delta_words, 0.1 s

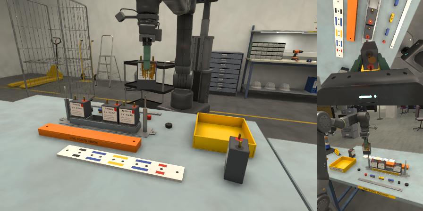R -37 74 620, -1 100 0, -3 0 100, 43. Base. Camera 321, 1 33 94, 100 -3 0

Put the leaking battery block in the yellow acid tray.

R right 54 near 9 ccw 4 close 10
